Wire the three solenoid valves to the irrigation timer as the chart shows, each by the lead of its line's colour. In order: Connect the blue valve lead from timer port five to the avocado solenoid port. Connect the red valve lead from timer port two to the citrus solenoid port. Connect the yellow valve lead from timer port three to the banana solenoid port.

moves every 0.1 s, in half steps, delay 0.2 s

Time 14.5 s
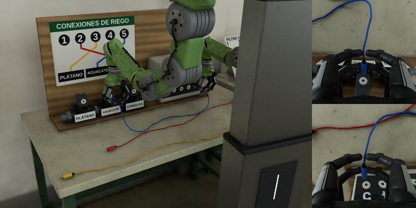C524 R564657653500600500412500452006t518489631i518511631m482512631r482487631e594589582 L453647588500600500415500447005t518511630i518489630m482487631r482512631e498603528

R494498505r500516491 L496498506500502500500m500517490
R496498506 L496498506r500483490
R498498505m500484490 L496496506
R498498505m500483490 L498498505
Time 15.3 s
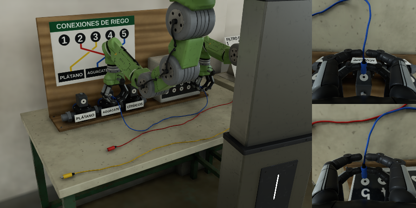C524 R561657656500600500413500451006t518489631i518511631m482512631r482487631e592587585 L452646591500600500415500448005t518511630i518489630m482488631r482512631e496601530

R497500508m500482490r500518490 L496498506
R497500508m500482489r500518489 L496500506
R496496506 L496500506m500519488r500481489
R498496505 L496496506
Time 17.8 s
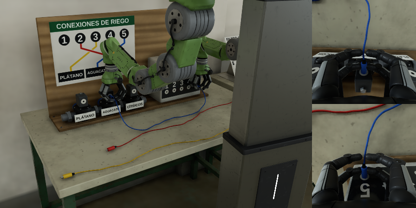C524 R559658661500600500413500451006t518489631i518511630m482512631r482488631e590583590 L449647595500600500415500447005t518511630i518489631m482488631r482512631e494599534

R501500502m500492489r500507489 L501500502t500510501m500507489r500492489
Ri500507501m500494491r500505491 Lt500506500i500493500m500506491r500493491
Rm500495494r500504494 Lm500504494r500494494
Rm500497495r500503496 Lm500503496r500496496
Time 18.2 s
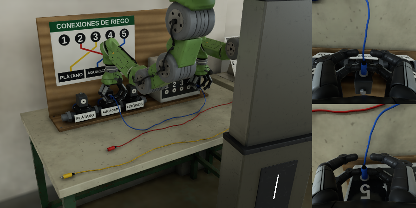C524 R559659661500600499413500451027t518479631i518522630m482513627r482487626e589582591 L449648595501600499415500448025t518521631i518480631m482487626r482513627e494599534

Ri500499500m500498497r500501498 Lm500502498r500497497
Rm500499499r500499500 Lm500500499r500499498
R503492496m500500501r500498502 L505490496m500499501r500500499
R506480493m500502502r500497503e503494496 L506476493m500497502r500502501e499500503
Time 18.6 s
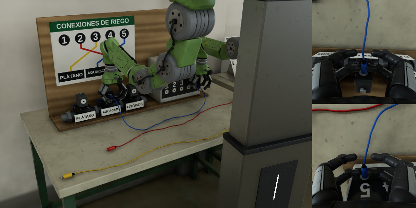C524 R558658661500600500413500451028t518478631i518522631m482514625r482486624e589582591 L448647595500600500415500448028t518522630i518478630m482487625r482514625e494599534

R508472489m500503503r500494504e503494492 L507468488m500495504r500503502e497502504
R507470488m500506504r500494504e501498497 L509464482m500493505r500506505e504496494
R512470483m500506504r500495503 L516472468500502500500m500494504r500506505
R525476473m500505503r500497502 L520480453r500505503
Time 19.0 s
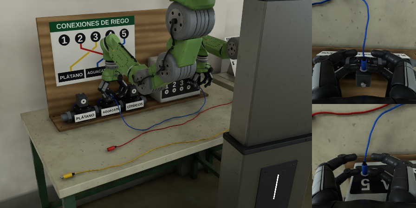C524 R559654660500600500413500451028t518478631i518522631m482516627r482482628e590581590 L449642594500600500415500448028t518522630i518478630m482483627r482516626e494600534

R537484467500506500500r500498501 L521492437500492500500
R548486466500518500500 L521498428499478498500
R555494472500530500500 L523508423499464498500
R558500477497538499500 L521514422497452499500
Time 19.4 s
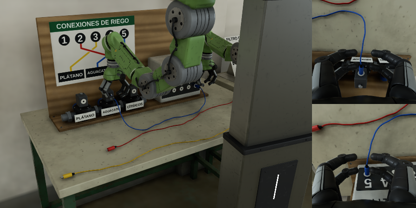C524 R565649655500600501411500454028t518478631i518522631m482521630r482479630e594585584 L453639584499600501417500444028t518522630i518478630m482478630r482521630e498601527

R559506483497544499500 L517520423497446499500
R559510490499546498500 L514524427499444498500
R557514493500546500500 L512528428499444498500
R557514495500546500500 L511528429500444500500
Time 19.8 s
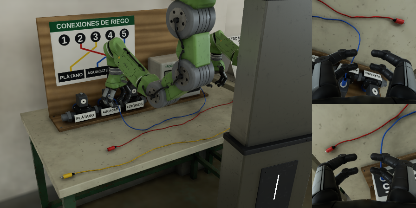C524 R578650651500600500401500485028t518478631i518522631m482522631r482478630e601592577 L457643565500600501445501416028t518522630i518478630m482478630r482522630e507605511

R558516497500546500500 L508530428498444501500
R556518502500546500500 L506532429497444499500
R555522503500546500500 L505536431499444498500
R552524507500546500500 L503536437500444500500
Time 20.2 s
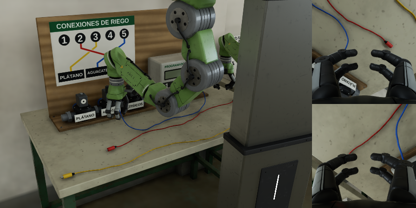C524 R590654651500600501402500520028t518478631i518522631m482522631r482478630e607595575 L459650550500600500484500401028t518522630i518478630m482478630r482522630e514608501

R549524506499546498500 L501536442498444501500
R542520509500546500500 L499534447498444501500
R533520509500546500500 L497530457500444500500
R525518506500546500500 L498526468500444500500
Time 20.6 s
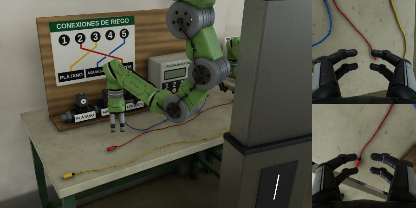C524 R599658652500600500412500548028t518478631i518522631m482522631r482478630e610597576 L459656539500600500520500402028t518522630i518478630m482478630r482522630e520609496

R516516506500542500500 L497522479500448500500
R509512505502534499500 L498518487498458501500
R505508502502522499500 L499512494498472501500
R502502499502510499500
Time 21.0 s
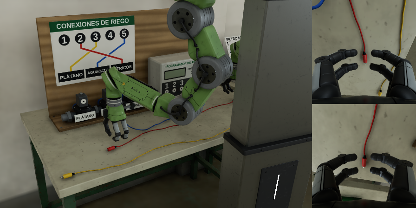C524 R604663654500600500434500575028t518478631i518522631m482522631r482478630e612598578 L458662533500600500559500420028t518522630i518478630m482478630r482522630e523610494

L499500498
L499498498501500502500
hold
hold
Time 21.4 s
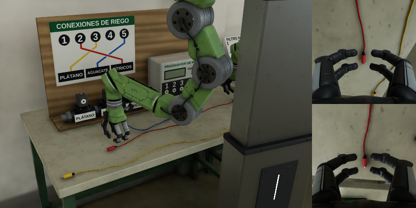C524 R604663654500600500437500578028t518478631i518522631m482522631r482478630e612598577 L458663533500600500564500423028t518522630i518478630m482478630r482522630e523610493

hold
hold
R499498498
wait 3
R499510498 L502510499
R498520496 L502520499
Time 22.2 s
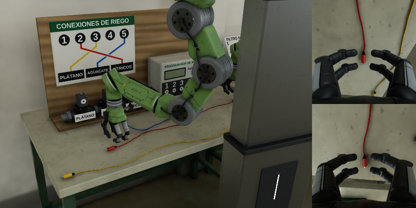C524 R604663654500600500437500578028t518478631i518522631m482522631r482478630e612598577 L458663533500600500564500423028t518522630i518478630m482478630r482522630e524610493

R498528496 L500528500
R499530498 L500532500500498500500
R499534498 L500536500
R500532500500498500500 L501534497
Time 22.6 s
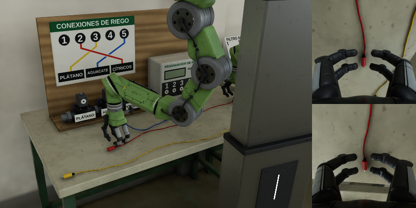C524 R604669654500600500437500578028t518478631i518522631m482522631r482478630e611599578 L458669534500600500564500423028t518522630i518478630m482478630r482522630e524611493

R499526498 L501526497
R499516498501500502500 L501518497
R501508497
hold
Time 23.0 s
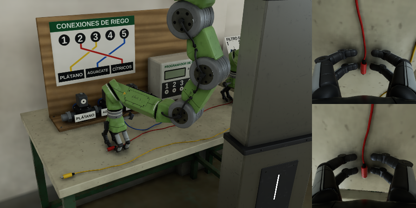C524 R604674654500600500436500577028t518478631i518522631m482522631r482478630e611600578 L458674534500600500564500423028t518522630i518478630m482478630r482522630e524612493

hold
Rt500499500 L502502499
Rt500503500i500497500m500497500r500502500 Lt500496501i500502501m500502501r500498501
Rt500509500i500492500m500492500r500508500 Lt500491501i500508501m500508501r500492501
Rt500503500i500497500m500497500r500503500 Lt500498500i500503500m500503500r500497500
Rt500506497i500489495m500490495r500511495 Lt500494497i500511495m500511495r500489495
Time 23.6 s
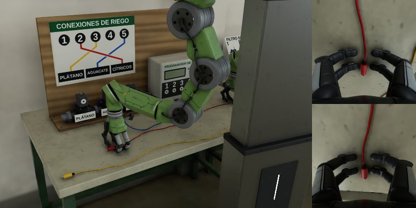C524 R604675654499600500437500577025t518480630i518520631m482520630r482479630e611600578 L458675534500600500564500423025t518520630i518479630m482479630r482521630e524612493

Rt500512492i500480488m500481488r500519488 Lt500488492i500519488m500519488r500481488
Rt500516490i500475483m500475483r500525484 Lt500483489i500524483m500524483r500476483
Rt500513492i500482488 Lt500486493i500518489m500522486r500478486
Rt500512494i500484491m500477486r500522487 Lt500488494m500523486r500478487
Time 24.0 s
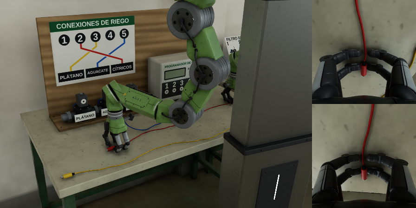C524 R604675654500600500437500577005t518489627i518509626m482513628r482487627e611600578 L458675534500600500564500423005t518512627i518490626m482487628r482513628e524612493

Ri500483490m500476486r500523487 Lt500488494i500516491
R499492498t500513493 L499492498t500487493i500517490m500524487r500478488
R499482498t500512493i500484490m500477487r500522488 L499484498t500489493i500516491m500522488r500479489
R498472496t500510494i500486492m500480489r500519490 L503474501t500490494i500513493m500520490r500481491
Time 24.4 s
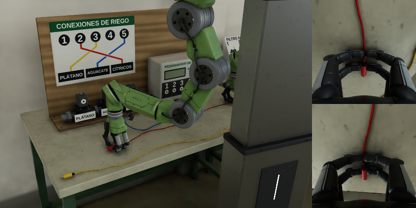C524 R604675654500600500437500577000t518491628i518506626m482512628r482488627e612600578 L458675534500600500564500423000t518508628i518493626m482488628r482512627e524612493

R496466495t500508495i500489494m500482491r500517492 L505468502t500492496i500511495m500517492r500484493
R495462494t500506497i500491496m500485493r500514494 L508462503t500494497i500508497m500514494r500487495
R493466490t500505498i500494498m500487495r500512496 L507464506t500496498i500505498m500511495r500489496
R495478494t500504498i500496498m500489495r500510496 L506478504t500497498i500503499m500510496r500491497
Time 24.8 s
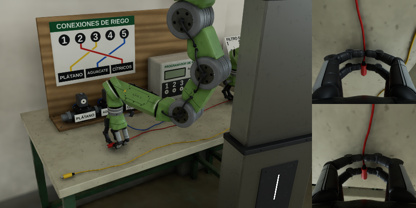C524 R603669654500600500437500577000t518492629i518506628m482513630r482488629e611600577 L459669534500600500564500423000t518508630i518493628m482487630r482512630e524611493

Rt500503499i500498499m500491496r500508497 Lt500498499i500501500m500508497r500493497
Rt500502499i500499499m500492496r500507497 Lm500507497r500494497
Rt500501499i500500501m500493497r500506498 Lt500499500i500499501m500506498r500494498
Ri500500501m500494498r500505499 Lm500505498r500495498
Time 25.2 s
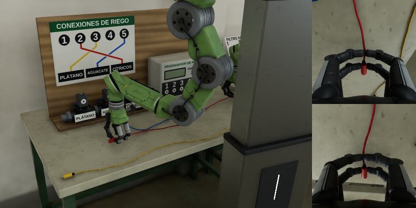C524 R602665653500600500437500577000t518492630i518507629m482513631r482488631e611600576 L460665535500600500564500423000t518508630i518493629m482487631r482513631e524610493

Rt501500500i500501501 Li500499501
Rm500495498r500504498 Lr500495498
Rt500498501i500503501m500497498r500503498 Lt500501500i500499500m500505498r500496498
Ri500503501
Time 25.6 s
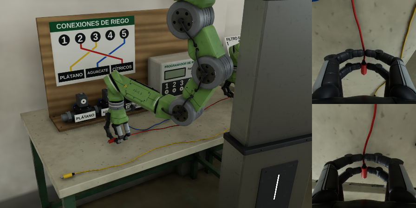C524 R602666653500600500437500577000t519492630i518507630m482513632r482487632e611599576 L460665535500600500564500423000t518508630i518492630m482487632r482513632e524610493

Rm500496498r500504498 Li500499500
R496490495500494500500m500495498 L503490501502508499500t500502500i500498501m500503498r500497498
R490476487500482500500r500505497 L508476507502520499500m500504498r500496498
R474468477500470500500m500494497r500506497 L518466520500536500500
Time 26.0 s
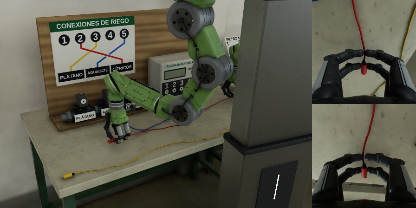C524 R602666653500600500437500577004t518490630i518510630m482514632r482487632e611599576 L460665535500600500564500423001t518509631i518491630m482487632r482513632e524610493

R455468466500460500500 L530460539500548500500m500505498r500495498
R439472460500456500500m500493497r500506497 L537460555500554500500r500494497
R426476455500454500500r500507497 L541462569500558500500m500506497
R418482457499452498500m500492496 L542466575499558498500m500507497r500493497
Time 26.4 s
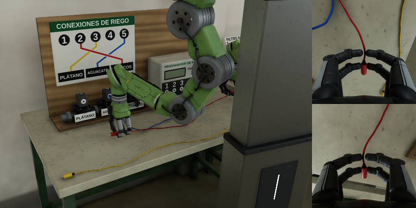C524 R595659648499600500420499560004t518490630i518510630m482513632r482487631e608600571 L464658541499600500540501408004t518510630i518490631m482487632r482513632e523608494

R416486458499452498500r500508497 L542470580501558497500
R415488461498452501500m500492496 L540472581501556497500m500508496r500492497
R416490462498454501500m500491496r500509496 L538474581502556499500e476496547
R415492465498454501500 L537478582502558499500r500492496e476498553
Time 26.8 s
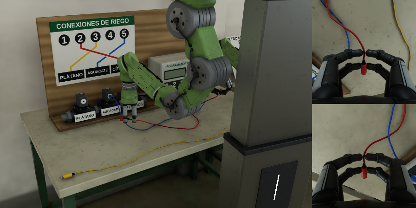C524 R580656640501600501406500533004t518490630i518510630m482513632r482487631e604600567 L472652555500600500503500400004t518510630i518490631m482487632r482513631e520606498

R412494469498454501500m500490495r500510495 L533482584502558499500m500509496r500491496e477494559
R410494474501452502500e463480502 L528482586502556499500m500509495e478490566
R412500477501452502500m500490495 L524484588502556499500m500510495
R414502486501454502500m500489494 L519488586502558499500r500490495
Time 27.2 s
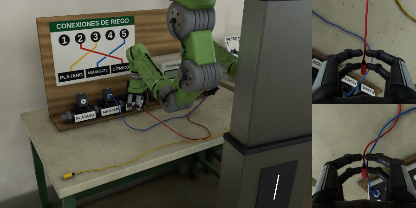C524 R561654633501600500400501499004t518490630i518510630m482513632r482487632e597599565 L480647573500600500462500408004t518510630i518490631m482487632r482513632e515605508

R420504496498454501500r500511494 L512494581502556499500
R432506506500458500500 L503498572502552499500m500511494
R445508515501464502500m500488494r500512494 L495502560503542501500
R462508518501476502500 L489504543503528501500m500512494r500489494
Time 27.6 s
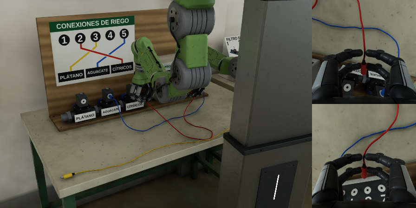C524 R541655630501600500408501461004t518490630i518510630m482513631r482487632e585594569 L484645594501600500424500435004t518510630i518490631m482487632r482513632e511602527

R477504517m500488493r500512493 L490504529503512501500
R490502511m500487493r500513493 L493502514
R500500504501500502500 L497500504m500512493r500488493
R503498501 Lm500513493
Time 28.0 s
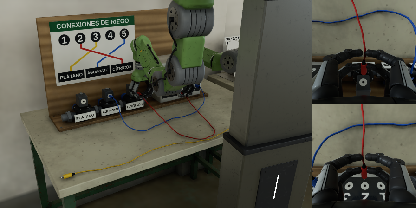C524 R533657634501600500415501448004t518490630i518510630m482513631r482487631e580590574 L482646603501600500414500449004t518510630i518490631m482487631r482513631e508601533

hold
Rm500486492r500514492 Lr500487493
Lm500514492
L502498499
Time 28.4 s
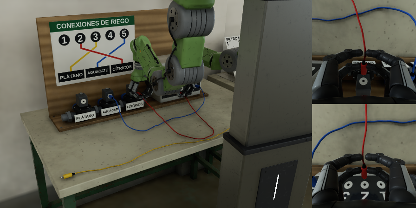C524 R533657635500600500415500448004t518490630i518510630m482512631r482487631e581590574 L481647603500600501414501449004t518510630i518490631m482487631r482512631e508601533

R504500498m500485492r500515492
Lm500515492r500486492
Rm500485491r500515491
Rr500516491
Lm500515491r500485492
R500498500m500484491 L500498500m500516491
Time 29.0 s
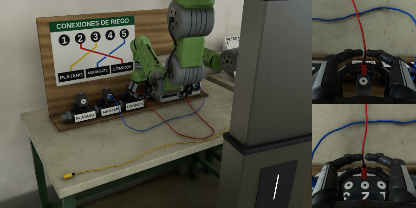C524 R533658635500600500415500448004t518490630i518510630m482512631r482488631e581590574 L481647603500600501414501449004t518510630i518490631m482488631r482513631e508601533

R494496507 L494498507500502500500
R489496514r500517490 L492498515r500484491
R488496517m500484490 L489498519
R489498519500502500500m500483490 L490498520m500517490
R493498514 L492500515
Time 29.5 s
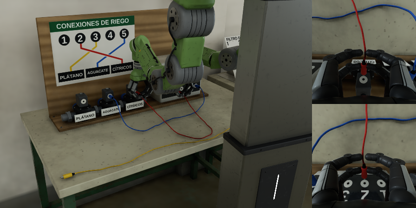C524 R531657637500600500415500448004t518490630i518510630m482512631r482488631e578588577 L480647606500600500414501450004t518510630i518490631m482488631r482513631e507600536

R495498509 L495500509
R498498505r500518489 L498498505r500483490
R498496505 L498496505
R497496508m500482489 L494496507
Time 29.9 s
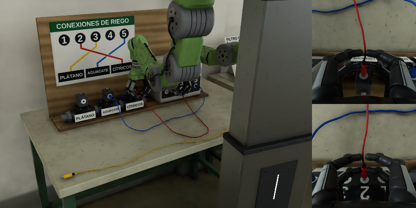C524 R529658640501600499414500449004t518490630i518510630m482512631r482488631e577585579 L478647609501600500414501450004t518510630i518490631m482488631r482513631e506598538

R495496509 L494496510m500518489r500482490
R494496512 L494496512
R493496514r500519489 L493496514r500482489
R492496515m500481488r500519488 L492496515
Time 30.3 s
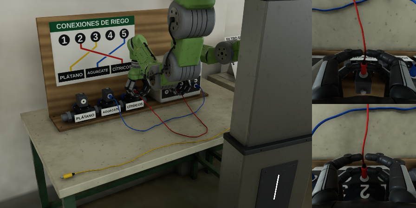C524 R529657641501600499414500449004t518490630i518510630m482512631r482488631e575583581 L477647610501600500414501450004t518510630i518490631m482488631r482512631e505597540

R491496518 L492498515
L493498512m500519489r500481489
Lm500519488
Rm500480488
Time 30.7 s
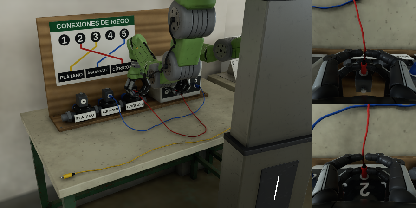C524 R528658642501600499414500449004t518490630i518510630m482512631r482488631e574581583 L477647611500600500414500450004t518510630i518490631m482488631r482512631e504597541

Rr500520488 L495496509500500500500r500481488
hold
R495494509r500520487 Lm500520488r500480488
R498494505 L498496505
R499496503m500479488 L500496500m500520487
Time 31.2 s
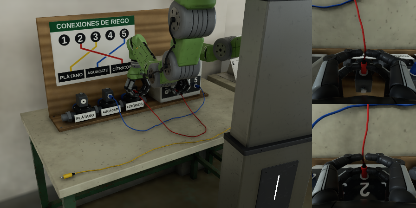C524 R528658642500600499414500449004t518490630i518510630m482512631r482488631e574581583 L476647611500600500414500450004t518510630i518490631m482488631r482512631e504596541

R502496499 L503496496r500480487
R505496496 L505498496
Rm500479487r500521487 Lm500521487r500479487
hold
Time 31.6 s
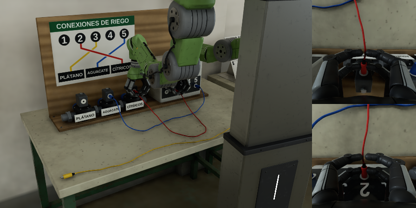C524 R528657642500600500414500449004t518490630i518510630m482512631r482488631e575583582 L477647611500600500414500450004t518510630i518490631m482488631r482512631e505597540

Rr500521486 Lm500521487
hold
Rm500478486
Lm500521486r500479486
R505496496r500522486 Lr500478486
hold
R505496496 Lm500522486
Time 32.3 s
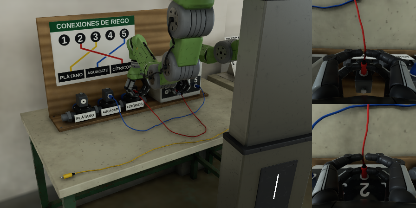C524 R528657642500600500414500448004t518490630i518510630m482512631r482488631e575583581 L477647611501600500414501450004t518510630i518490631m482488631r482512631e505597540

Rr500522485
Rm500477485
hold
Rt500494500i500506500m500483486r500516486 L503498496t500506500i500494500m500516487r500483487
R502500499t500488500i500512500m500490488r500510488 L500500500t500512500i500488500m500510489r500490489
Rm500492489r500508489 L500502500m500508489r500492489
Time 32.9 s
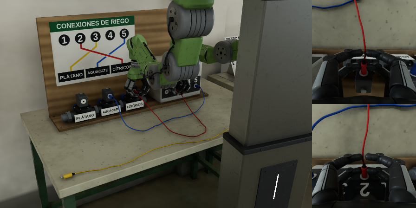C524 R528657642501600500414500448007t518489630i518511631m482512631r482488631e575583581 L477647611501600500414501450007t518512631i518489631m482488631r482512631e505597540

R502498499m500493491r500507491 L500498500t500506500m500506491r500494491
Rm500495493r500505493 Lm500505494r500495494
Rm500496495r500503495 Lm500504496r500496496
R502494499m500497497r500502497 Lm500502498r500498498
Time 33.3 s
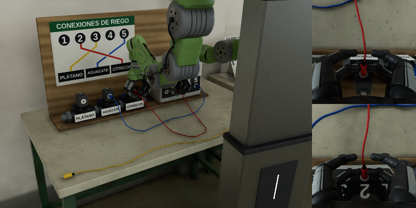C524 R528658642501600499414500448027t518478630i518522631m482513626r482487626e575583582 L476648611501600500414500450027t518522631i518479631m482487626r482513626e505597540

Rm500499499r500500499 Lm500501499r500500499
R503488496m500500501r500499501 L502486499m500499500r500501500
R506480493m500501502r500498502 L505474496m500498502r500503502
R506472490m500504503r500495504 L507464486m500496503r500504503
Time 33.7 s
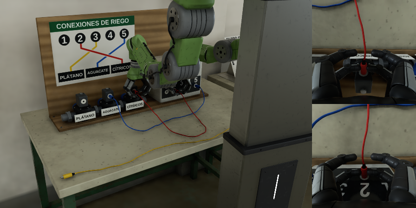C524 R528657642500600500414500448028t518478630i518522631m482514625r482486624e575583582 L476647612500600500414501450028t518522631i518478631m482486625r482514625e505597540

R507468492m500507504r500493505 L510464473m500494505r500506505
R511472486m500507504r500494504 L507472459m500494504r500506504
R520478473 L502484444e505516464
R529484462500504500500r500498501 L494492430500496500500
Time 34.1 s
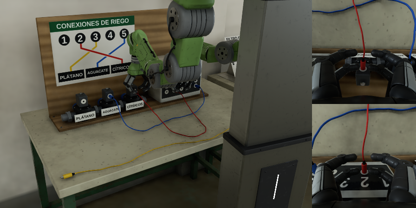C524 R529652641500600500414500448028t518478630i518522631m482518629r482481629e576583580 L477640608500600501414501450028t518522631i518478631m482482629r482518629e505596538

R533488458500512500500 L487498422498488501500
R538494453497520499500 L482502416497480499500m500499500r500501500
R542496449497528499500 L478506411497474499500
R546498447499532498500 L473510405497468499500
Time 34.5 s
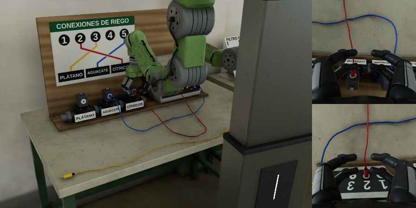C524 R536648632500600500410500455028t518478630i518522631m482521631r482478630e583590571 L475639591500600501418500443028t518522631i518478631m482479631r482521630e508601525

R548500446499534498500 L468512400497466499500
R550504447497534499500 L466512399500468500500
R552506447497534499500 L464514400498468501500
R552508447499534498500 L462516401498468501500
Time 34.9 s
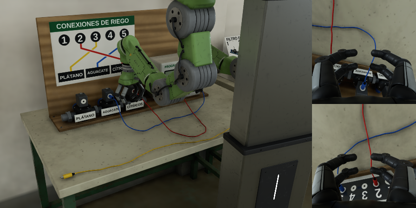C524 R544648622500600500403500475028t518478630i518522631m482522631r482478630e590595563 L469641573500600501431501427028t518522631i518478631m482478631r482522630e510602514

R551508449499534498500 L461518403497466499500
R551510449499534498500 L459518404497466499500
R551512449498532501500 L459518404498468501500
R554514450498532501500 L458520402498468501500
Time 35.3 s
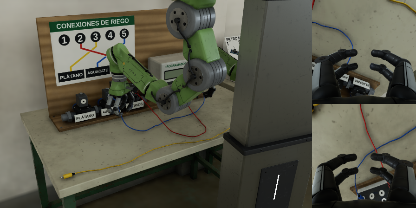C524 R556650610500600500400500503028t518478630i518522631m482522631r482478630e601602549 L459645550501600501453501412028t518522631i518478631m482478631r482522630e514605501

R554512450499534498500 L457520405498468501500
R552512451499534498500e520510473 L456520406498468501500e508490483
R551514454499534498500 L456520406498468501500
R553516453500532500500 L455522404498468501500
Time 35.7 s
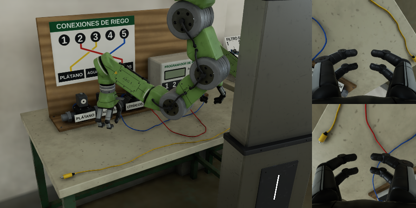C524 R566652601500600500403500524028t518478630i518522631m482522631r482478630e608605541 L451649533501600501472501404028t518522631i518478631m482478631r482522630e516607498

R553518453500532500500 L454524407497466504500
R550516456499532498500 L453522409497466504500
R549518459499534498500 L455520413498468501500
R544516462500534500500 L458522420498468501500
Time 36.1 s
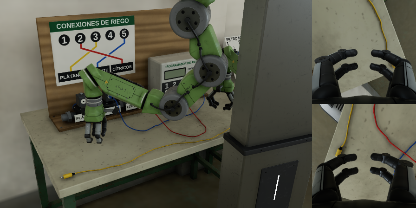C524 R578656591500600500413500549028t518478630i518522631m482522631r482478630e617609526 L440654511501600501500501400028t518522631i518478631m482478631r482522630e514606495

R539516466500532500500 L462520429498468501500
R536516472499532498500 L466518438499468503500
R531514477497532499500 L471516447499468503500
R526514481500532500500 L476516458496468502500
